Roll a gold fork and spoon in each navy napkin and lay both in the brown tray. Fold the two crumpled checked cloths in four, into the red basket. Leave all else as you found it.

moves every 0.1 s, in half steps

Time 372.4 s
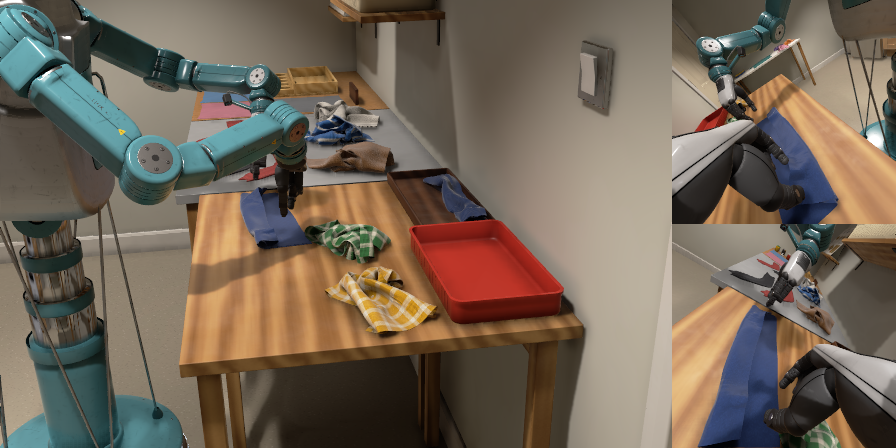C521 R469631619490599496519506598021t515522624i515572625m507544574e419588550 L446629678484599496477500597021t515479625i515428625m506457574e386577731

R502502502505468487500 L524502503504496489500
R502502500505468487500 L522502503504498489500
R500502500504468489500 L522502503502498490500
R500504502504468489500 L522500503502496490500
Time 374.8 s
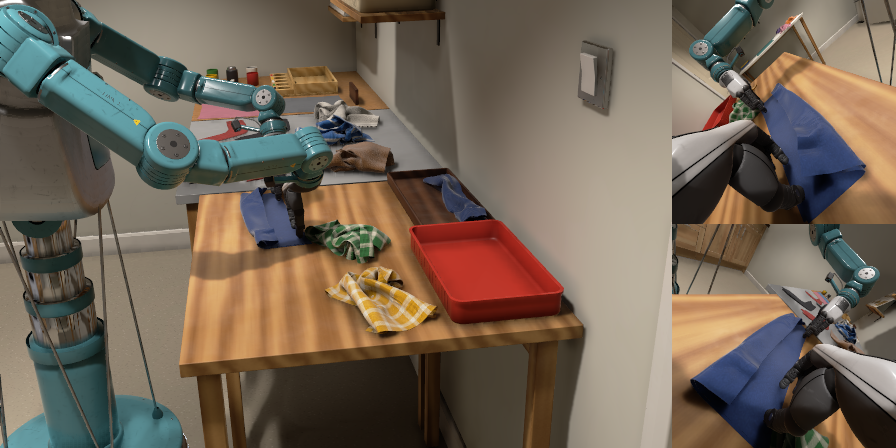C521 R472643621500600500473500596021t515522624i515572625m507544574e423585562 L457643679499600500472499596021t515479625i515428625m506457574e387582725

hold
R500500500
L500500500
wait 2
L502500500
L502500498
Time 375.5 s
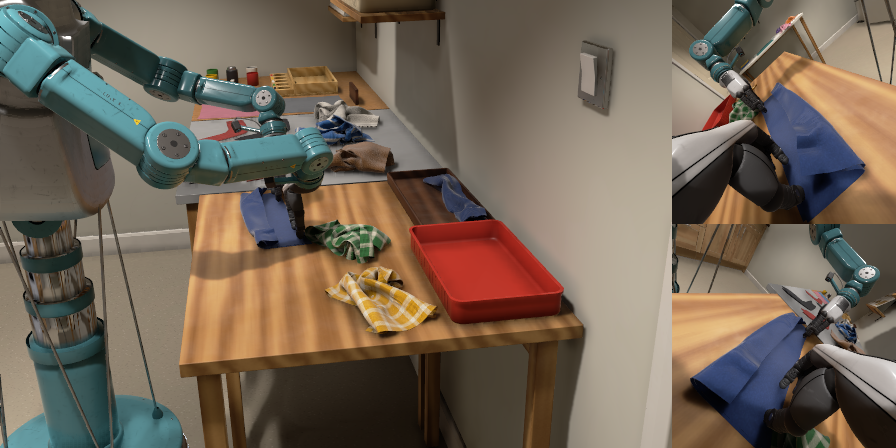C521 R473644621500600500473500596021t515522624i515572625m507544574e424585562 L457643679500600500472499596021t515479625i515428625m506457574e388582725

hold
hold
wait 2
R500504500 L500502500
R500506500 L500506500
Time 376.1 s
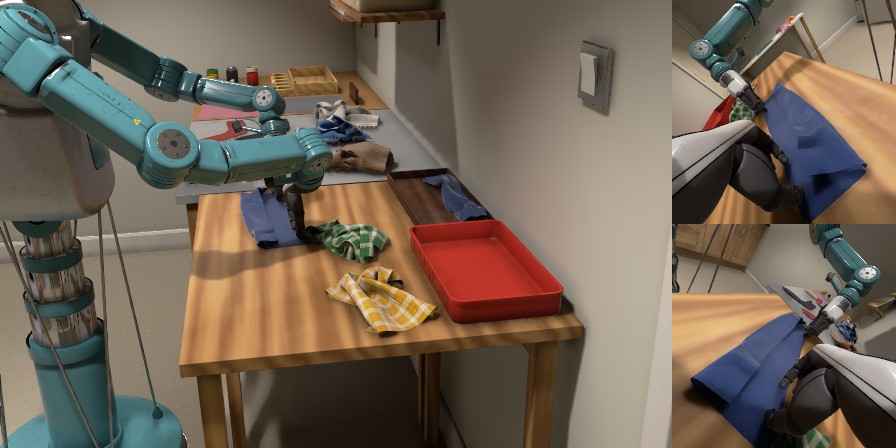C521 R473644621500600500473500596021t515522624i515572625m507544574e423585562 L457643679500600500472499596021t515479625i515428625m506457574e388582725

R500506500 L500506500
R500506500 L500506500
R500508500
hold
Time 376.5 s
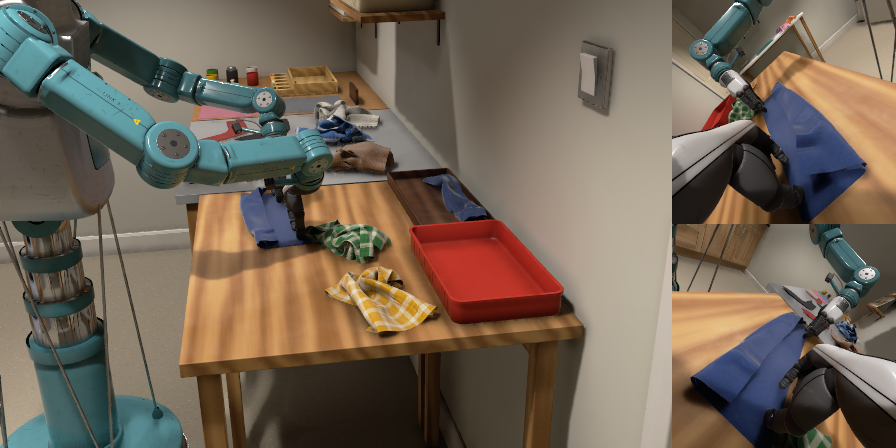C521 R473644621500600500473500596021t515522624i515572625m507544574e423585563 L457644679500600500472500596021t515479625i515428625m506457574e388582724

hold
R500506500t500505500i500495500 Lt500494500i500504500
R500506502 L500504498
R499506504t500505500 L500506498i500504500
R497506504t500505500i500495500 L501506496t500495500i500505500
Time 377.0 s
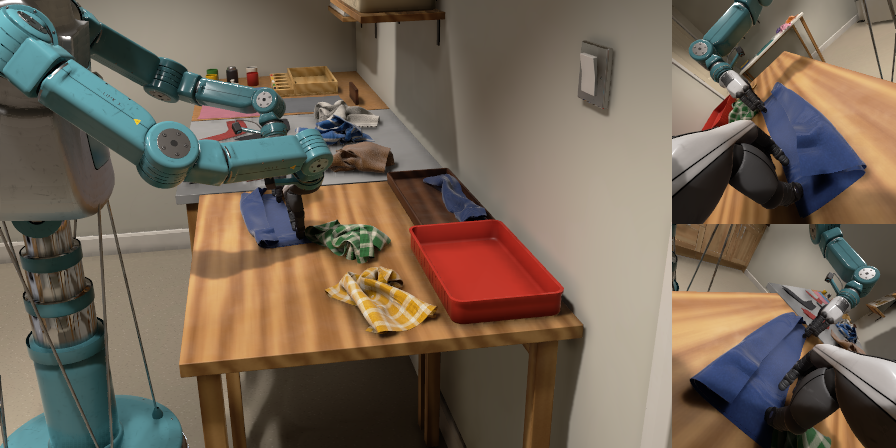C521 R473644622500600500473500596016t515525624i515568625m507544574e424585563 L457644679500600500472500596016t515474625i515430625m506457574e388582724

R497506504i500495500 Lt500495500
R497506504t500504500i500495500 L500506498t500495500i500505500
R499506504t500504500i500494500 L500506498t500495500i500505500
R499506504t500504500i500494500 L501504496t500495500i500506500
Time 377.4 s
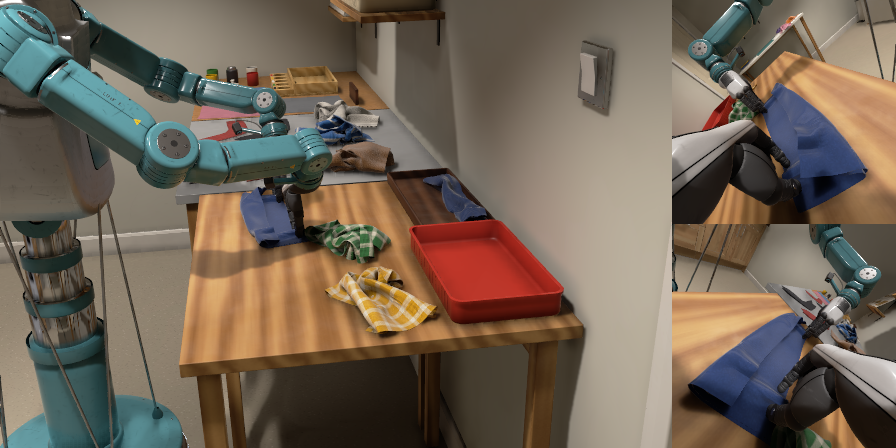C521 R472644623500600500473500596010t515529624i515564626m507544574e423585563 L458644678500600500472500596009t515470625i515434626m506457574e388582724

Rt500504500i501493500 Lt500495500i500506500
R498508502t500505500i501493500 L500506498t500494500i500506500
R498508502t500505500i501492499 L500506498500500500500t500494500i501507500
R498508502t500505500i501491499 L500506498t500494499i501508499
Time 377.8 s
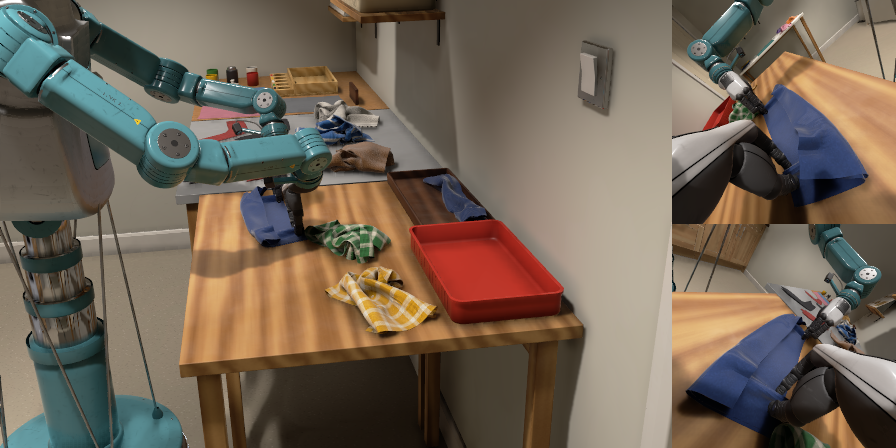C521 R472644624500600501473499596003t515534625i516559627m507544574e423585564 L458644677500600500472500596001t515464625i515439626m506457574e388583723

Rt500505500i501491499 Lt500494499i501508499
R498506500t500505500 L500506500t500494499i501505499
R498506502t500505500i501491498 L500506498t500496500i500502499
Rt500506499i500497499 L500506498t500496500
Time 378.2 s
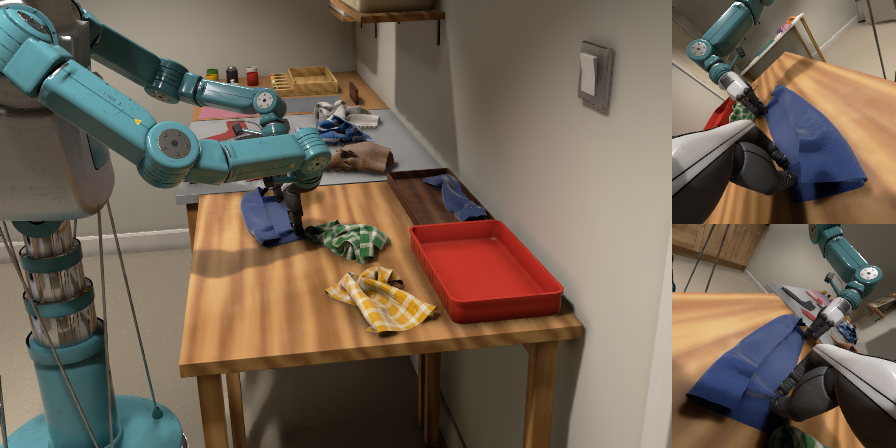C521 R472644624500600500473500596000t515537625i516552626m507544574e423586564 L458644676500600500472500596000t515459625i516443626m506457574e389583723

R499508504t501506498i501494498 L500506498t500495500
Rt501510497i502490497m500500498 Lt500494500
R498506502t501511496i502487495m500500497 L500506498t500497499i500503499
L500506498t501494497i501507498m500500498
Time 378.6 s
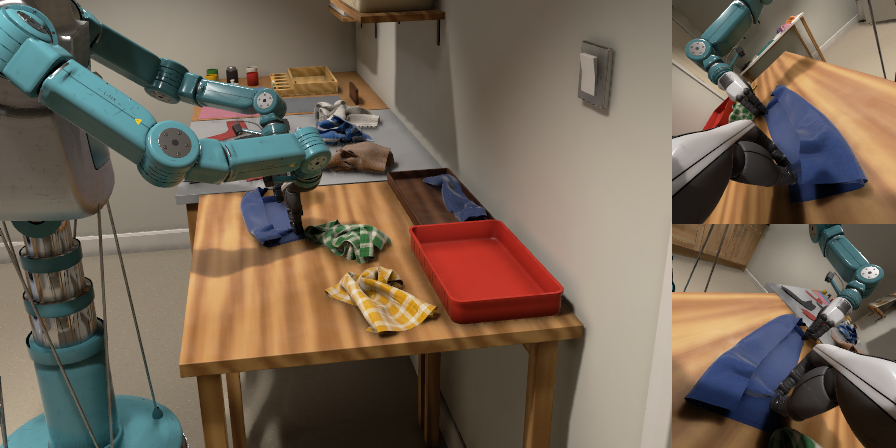C521 R472644625500600500473500596000t515538625i517552626m507544572e423585565 L458644676500600500472500596000t514458626i516442626m506456575e389583723

Rm500500497 Lt501488496i502513497m500500497
R500506500m500500497 L500504498
Rm500500497 Li502512496m500500497
Rm500500497 L500506500m500500497
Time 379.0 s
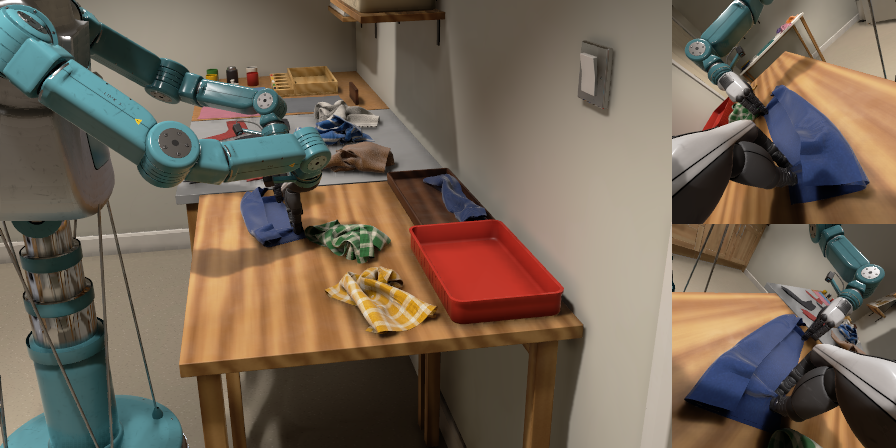C521 R472644625500600500473500596000t515538625i516552626m507544568e423585565 L458644675500600500472500596000t514458626i516444626m506456571e389583722

R498508500m500500497 Lm500500497
Rm500500497 Lm500500497
Rm500500497 Lt502487496m500500497
Rm500500497 Lm500500497
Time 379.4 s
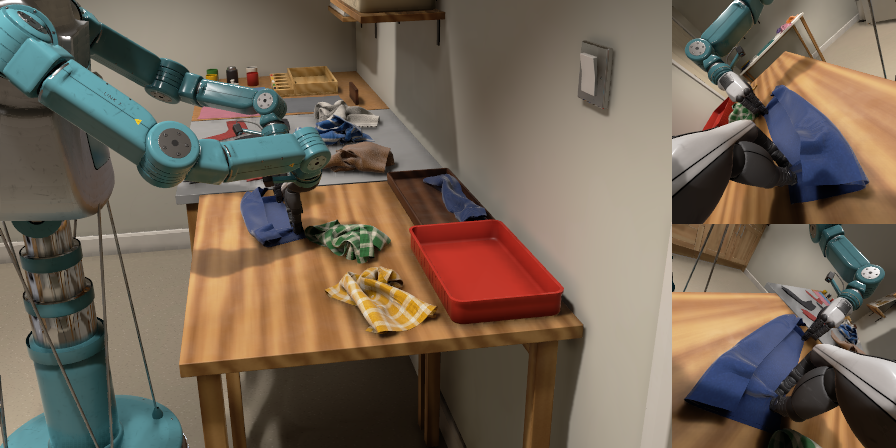C521 R472644625500600500473500596000t514538625i516552626m507544565e423586565 L458644675500600500472500596000t514458626i516444626m506456567e389583722

Rm500501498 Lm500500497
Rt502517494i503483493 Lt502482494i503517494m500500497
Rt503521492i504478491 Lt503477491i504522491
Ri504477490 Lt503476491i504523491m500499498
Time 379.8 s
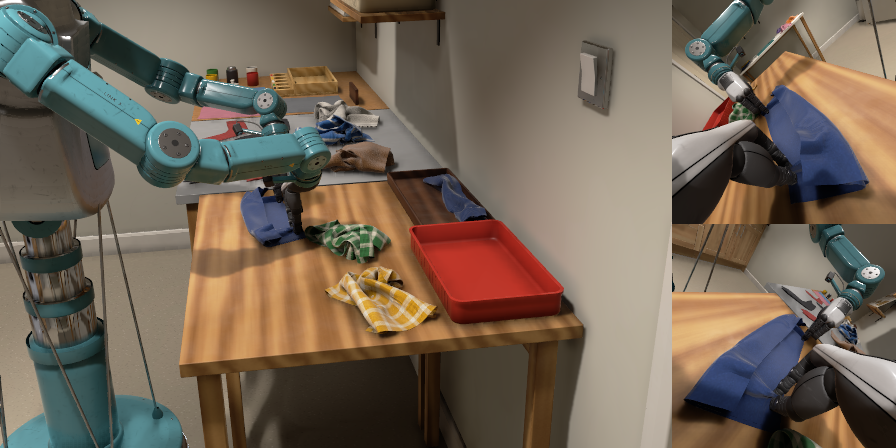C521 R472644625500600500473500596000t515538625i518551626m507545563e423586565 L458644675500600500472500596000t515458626i516444626m506456564e389583722

Rt502522492 Lt503475490i504524490
hold
Lm500500499
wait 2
R496500497502500490500 L494498501504500491500
R493492496504502480500 L490492500506500481500
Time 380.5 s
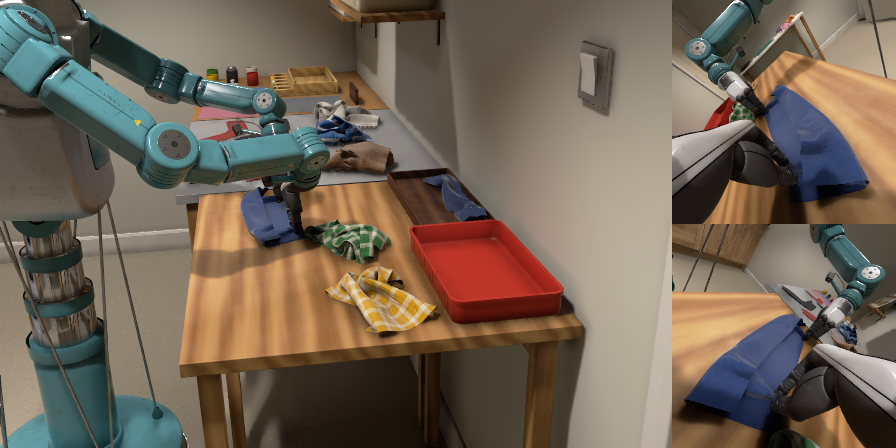C521 R471644625503600500473500596000t514538625i517551626m507545563e422587563 L458644675503600501472500596000t515458626i517444626m506455563e388583724

R489484496507502477500 L488484498507502477500
R487482495507502477500 L486480497507502477500
R489482496507502477500 L488482498507500475500
R488482498507502475500 L488484498507500475500
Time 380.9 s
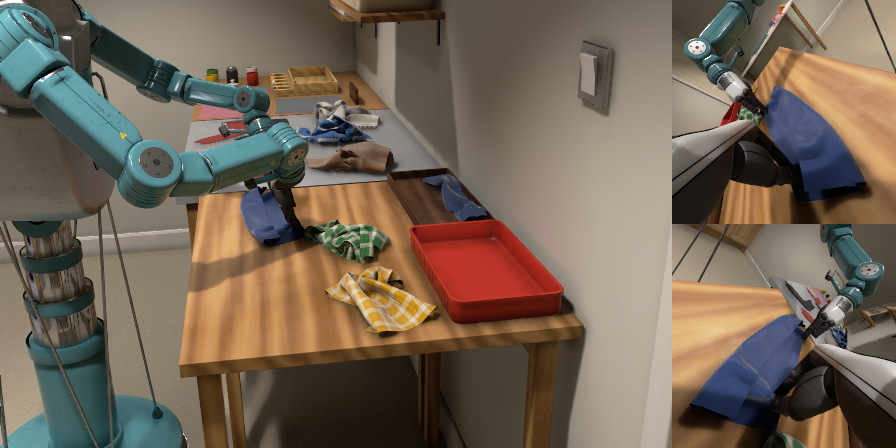C521 R470640624520598505475500597000t514538625i517551626m507545563e416591553 L456640675521598506472500596000t515458626i517444626m506455563e381584730

R488484498507504475500 L488484498507500477500
R487488495505504477500 L488486500507500477500
R486490497505504477500 L488490500507498477500
R486492497505506477500 L486492497507496477500
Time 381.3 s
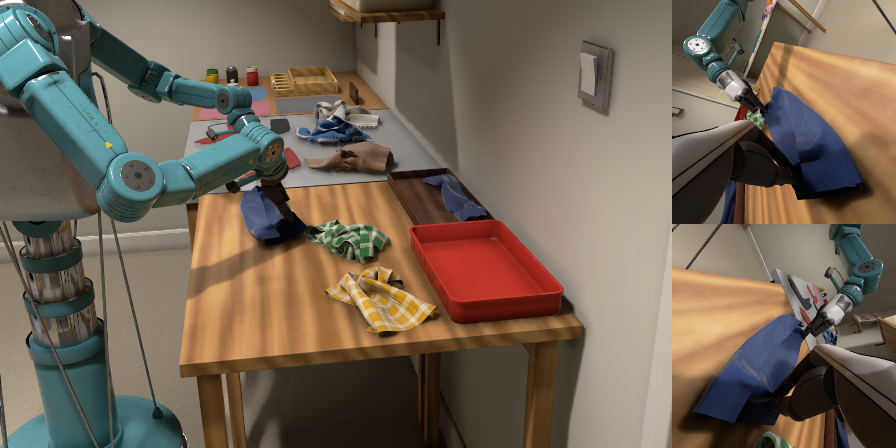C521 R467637624538592508477501597000t514538625i517551626m507545563e410594545 L454637675538592512472499596000t515458626i517444626m506455563e374584735

R484494497505506477500 L485494495507496477500
R484494497505506477500 L485494495509496477500
R486494497505506477500 L486494497509494477500
R486494497505506477500 L488494498507494477500
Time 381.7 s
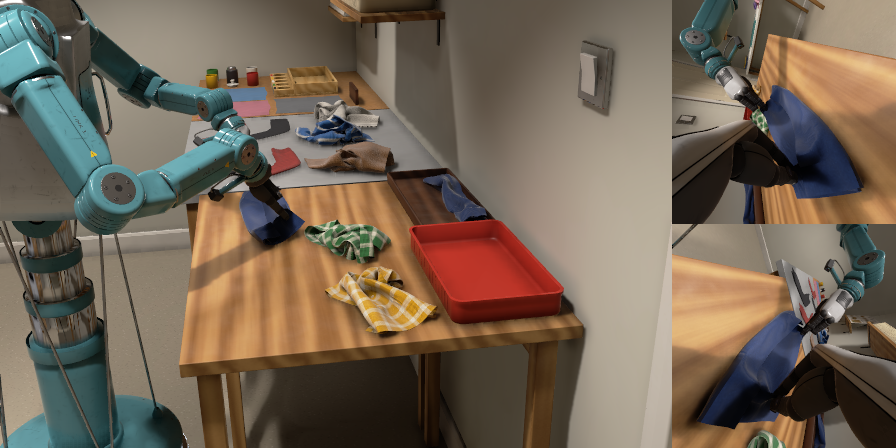C521 R465635623554584509482501598000t514538625i517551626m507545563e402597540 L452635674552583518468499595000t515458626i517444626m506455563e367588735

R484496497505506475500 L486496497507496477500
R484496497503508474500 L486494497509496477500
R484496499503508476500 L486496497509494477500
R486496499503508476500 L487496495509494477500
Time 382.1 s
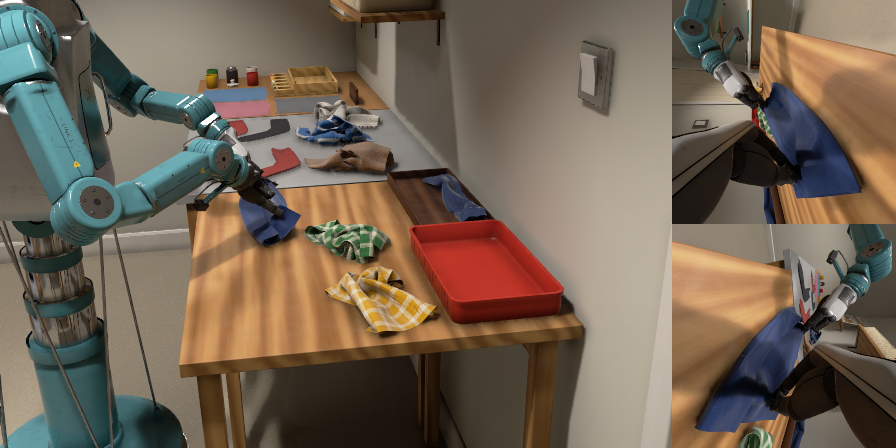C521 R462634623569572508488501599000t513538625i517551626m507545563e393601537 L449633674565572525465500594000t515458626i517444626m506455563e359593734

R486498497503508476500 L487498495509494477500
R484500499501508476500 L486498497511494478500
R484500499501510478500 L484500497511492478500
R484500499501510478500 L484500497511492478500
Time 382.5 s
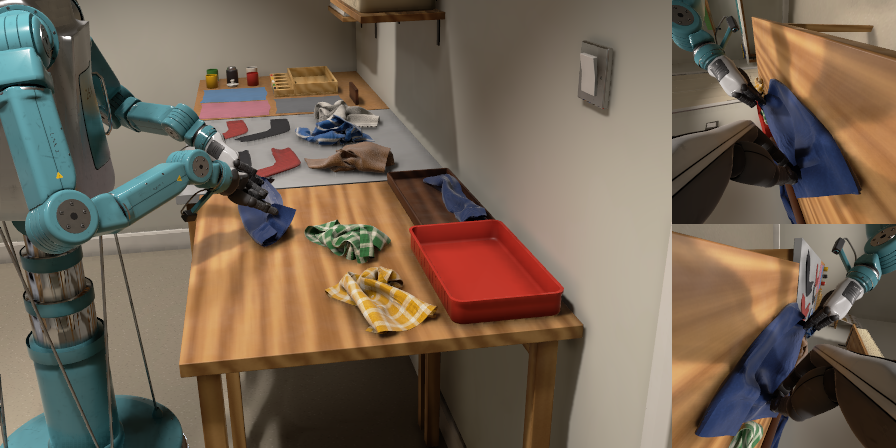C521 R460633623580560505493501600000t513538625i517551626m507545563e382606539 L447632673573561531461499592000t515458626i517444626m506455563e350599729

R484500497501510476500 L486500497511492478500
R484500497501510476500 L487500495511492478500
R486500497501510476500 L487502495511492478500
R486500499501508478500 L488502498510492480500
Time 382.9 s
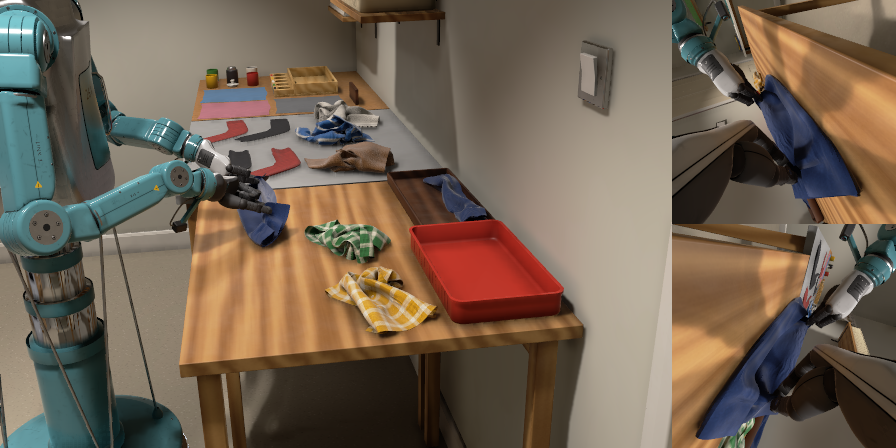C521 R456632622590544499501500600000t513538625i517552626m507545563e368610544 L444632672580543541455500589000t515458626i517444627m506455563e340605720

R490500498499506485500 L492500498507494487500
hold
R502502498
hold
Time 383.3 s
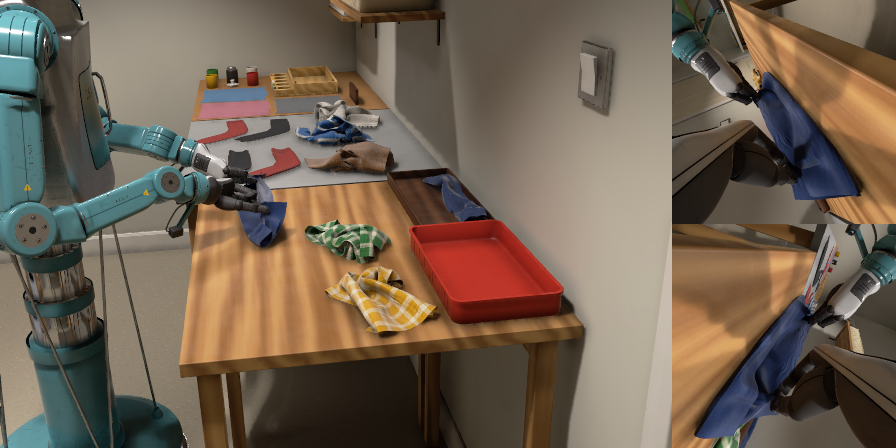C521 R455632622592538496504500600000t513538625i517552626m507545563e362610547 L443632672582538544453500588000t515458626i517444627m506455563e336607716

hold
R500500500
hold
hold
Re515496487
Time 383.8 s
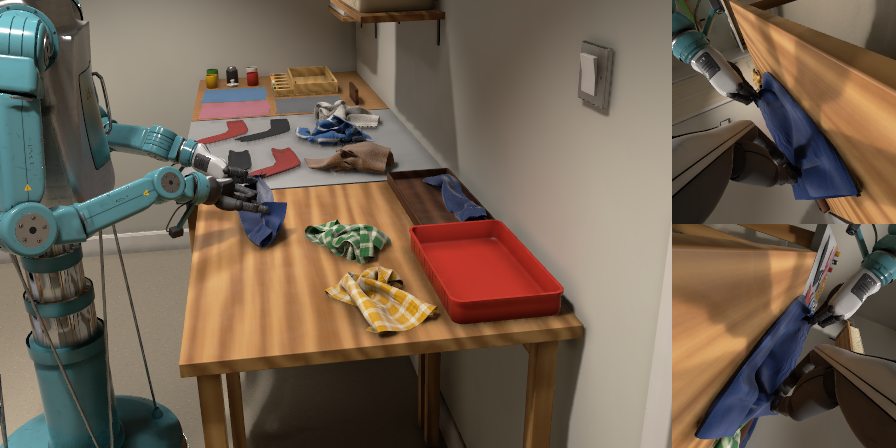C521 R455632622592538496504500600000t513538625i517552626m507545563e362611547 L443632672582538544453500588000t515458626i517444627m506455563e336607716

Re530492474
Re539488467
Re544486466
Re546484467
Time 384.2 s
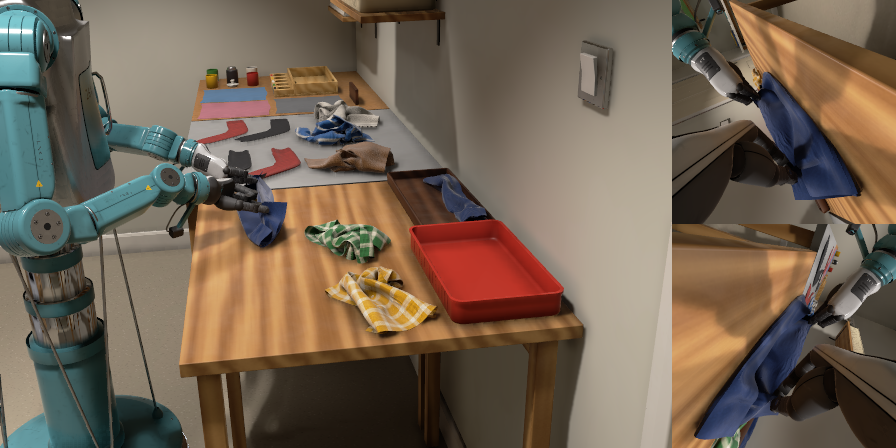C521 R455632622592538496504500600000t513538625i517552626m507545563e370608541 L443632672582538544453500588000t515458626i517444627m506455563e336607716

R498500498500500498500e538486473 L498502502500500498500
R493502496500504492500e497498493 L492502500506498493500
R484504497499506485500 L486504497509494488500
R480504496498506481500 L482504496510492484500
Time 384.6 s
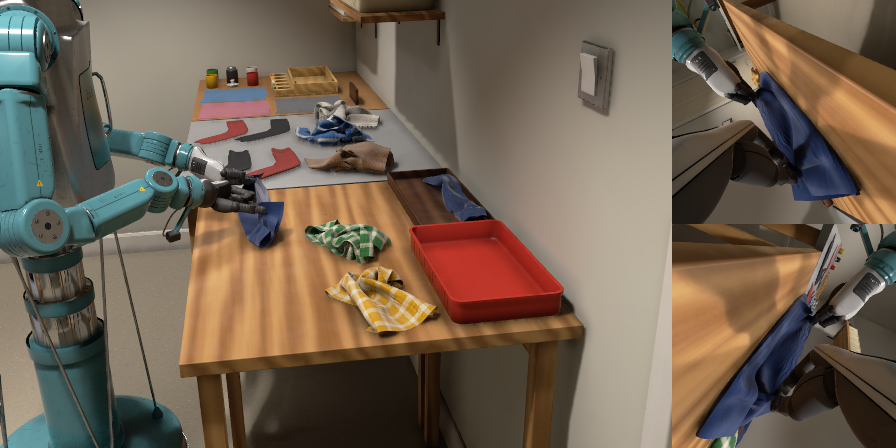C521 R453632621595531494506500600000t513538625i517552626m507545563e370608539 L441632672583531547451499587000t515458626i517444627m506455563e332608713

R480502496498508479500 L480504496510492482500
R482504496500508480500 L482504496510492482500e456506446
R483504494498508481500e425506548 L482506498510492484500e462504447
R483506494498508481500e438502540 L482506498512494484500e464502448
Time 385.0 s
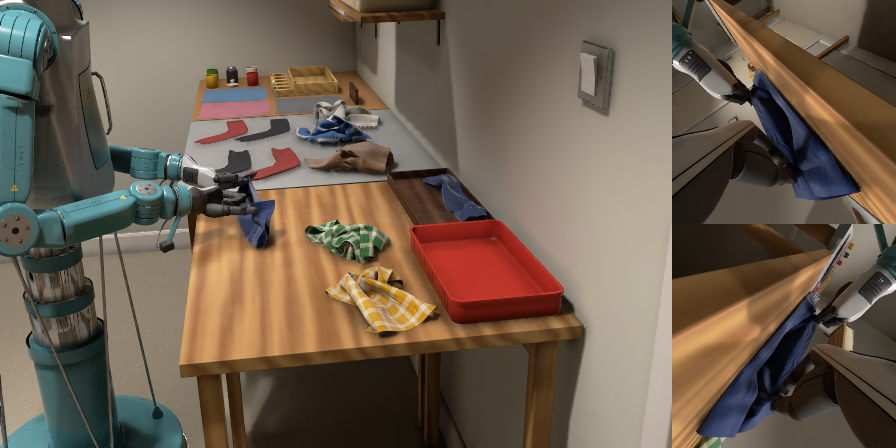C521 R449632620598517489512500599000t513538625i517552626m507545563e354610548 L437632671583516553446500584000t515457626i517443627m506455563e323610701

R483508494498508481500e463500523 L482508498512494484500
R481510494496506481500e493498496 L482508498512494484500
R481508494496504479500e517498475 L482508498512494484500
R481508492498504479500 L480510498512496484500
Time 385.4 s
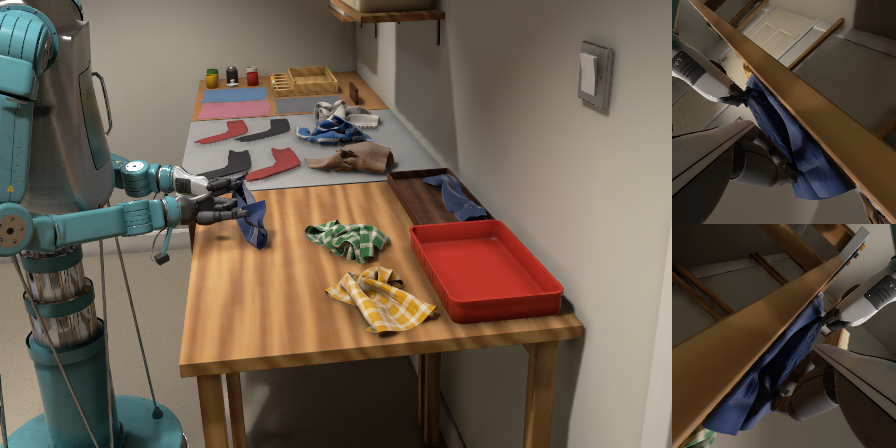C521 R445634619599502485515500599000t513538625i517552626m507545563e351610548 L433634670583502556444499583000t515457625i517443627m506455563e320610698

R481508492498504479500 L480510498512496484500
R481508492498504479500 L480510500512496482500
R483510492497504483500 L482510500510496484500
R491506494498502489500 L489506502
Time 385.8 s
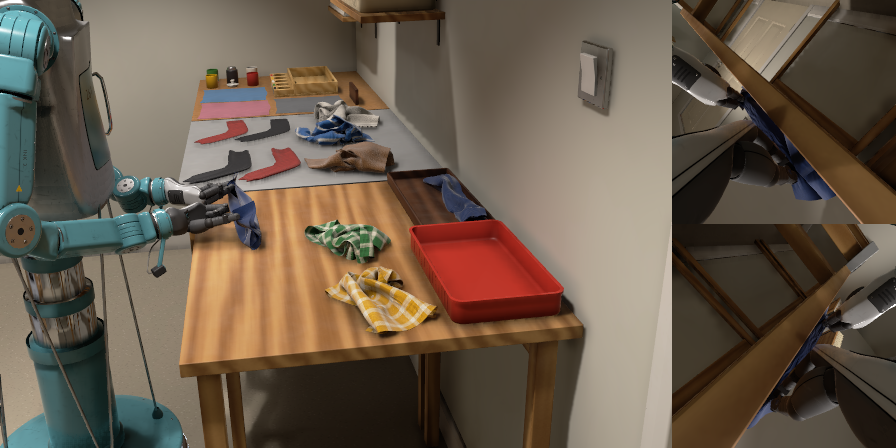C521 R441635619598489483517500599000t513539625i517552626m507545563e355610545 L429635669581489558442500582000t515457625i517443627m506455563e323610701

L497500504503498496500
hold
hold
R501500494500502498500 L499498504
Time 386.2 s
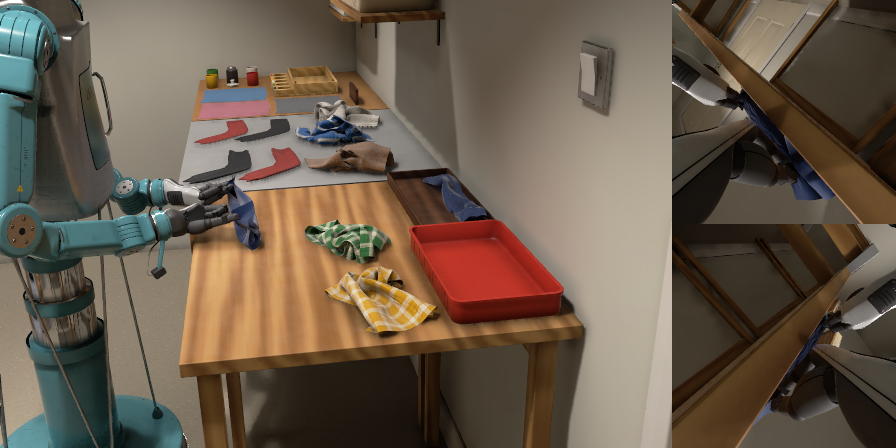C521 R440635619598488484516500599000t513538625i517552626m507545563e356610545 L429635669581488557442499581000t515457625i517443627m506455563e323610701

R497498493498504498500 L495498503500498498500
R495498495498504498500 L495496503501498496500
R495498495501502496500 L495496503501498496500
R495500495501502496500 L495496503503498496500
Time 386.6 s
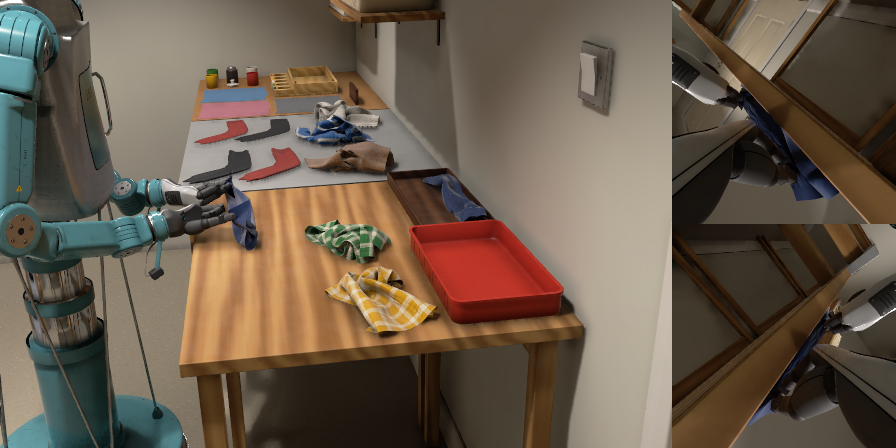C521 R439635618598486483517500598000t513539625i517552626m507545563e355610545 L428634669580486558442500581000t515457625i517443627m506455563e323610702

R497500495 L495498503
R499500496498502498500 L497498505
R501498496
R503498496500502500500
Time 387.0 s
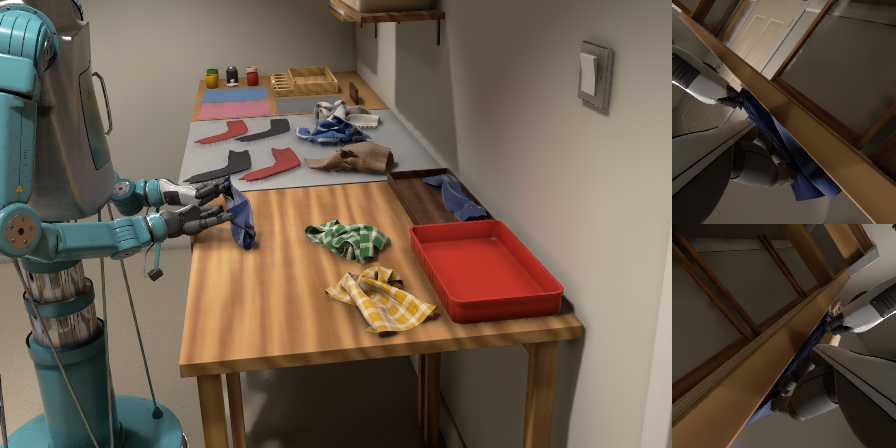C521 R438635618597484483518500598000t513539625i517552626m507545563e355610545 L427634669580484558442500581000t515457625i517443627m506455563e322610702

hold
hold
hold
R497500495t504521492i504478490 L495500503t502476491i503524490
R493500494t503513494i502486494m500499502 L491498502t502485494i502516493m500500502
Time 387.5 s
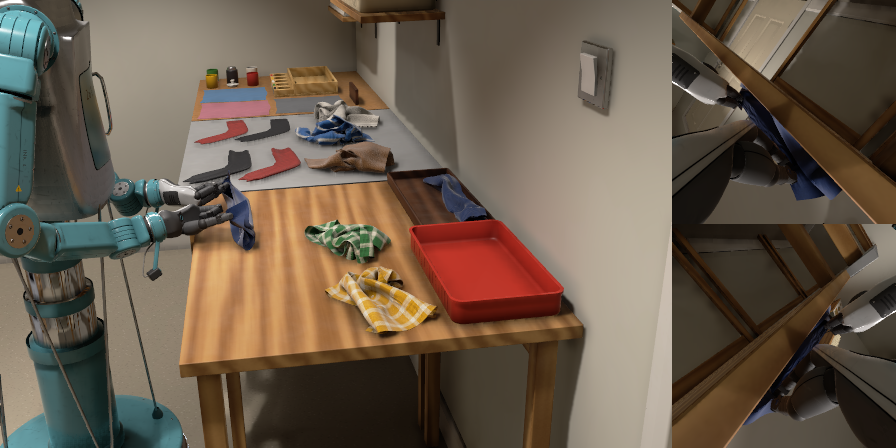C521 R437635618597484483518500598000t513539625i517552626m507545563e355609545 L426634668580484558442500581000t515457625i517443627m506455563e322609702

R491500494t502499498i499505500m500500506 L489498502t501503499i500501498m500500505
R491498494t502488500i499513500m500497509 L489498502t500514499i498489500m500502508
R491498494t503486501i499515499m500499509 L489498502t500516499i498490499m500501509
R489498496t501487501m500499504 L488498498t500517499i498489499
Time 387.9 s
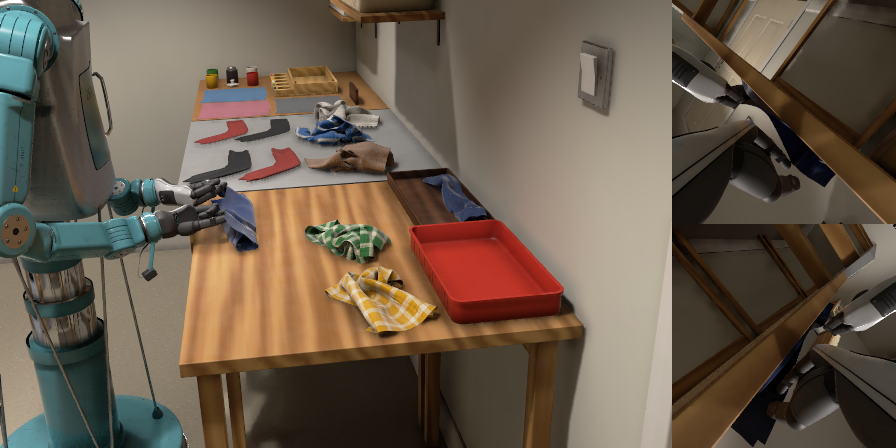C521 R435634617597484482518500598010t515529624i515565625m507543573e353609544 L424633669580484558441500581008t515469624i515434626m506457572e320609702

R488500498t500495500i499506499m500500502 L489498496t500508500i499496499m500500503
R488498498i500501500m500501501 L488500498i500499500m500500502
R488498498 L488500498m500500501
R488498498 L488500498
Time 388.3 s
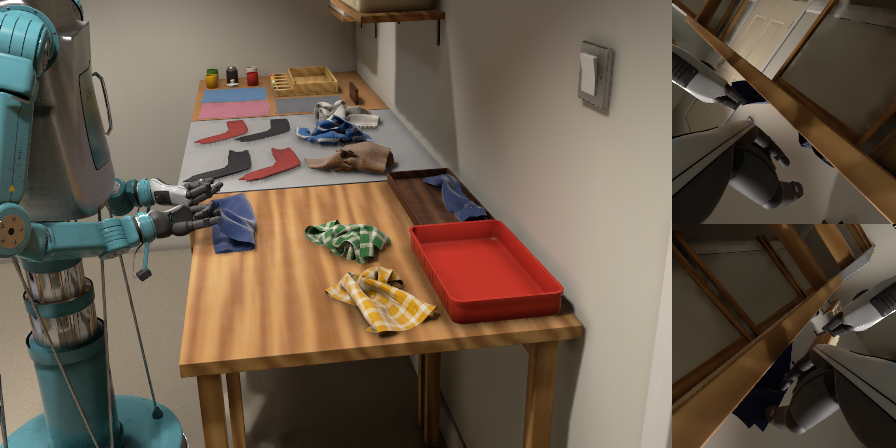C521 R433634616597484482518500598015t515526624i515568625m507544574e352608543 L421633668580484558441500581015t515474625i515432626m506457574e319608702

R488498498t500501500 L488498498
R488498498t500505499i500496499m500500499 L488498498
R488500498t500500501i500499500m499500500 L490498498
R490500498t500499500 L490500498
